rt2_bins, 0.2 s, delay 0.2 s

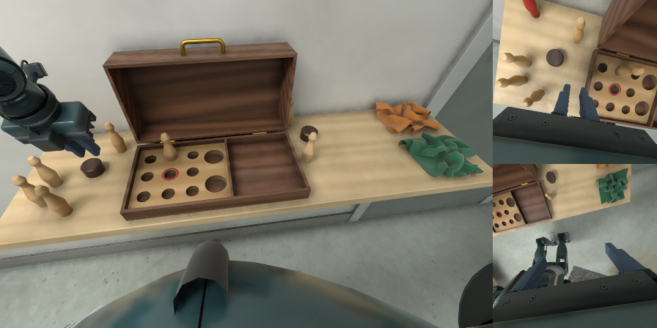R 331 -348 1330, 0 0 -100, 0 -100 0, 110. L 483 267 988, 30 0 -95, -1 -100 0, 19. Base. Head -8 48. Camera 107 -11 1314, 66 -9 -74, -14 -99 0

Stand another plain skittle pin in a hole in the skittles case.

0 128 128 128 128 128 128 0 115 153 128 128 137 128 144 128 128 128 128 128
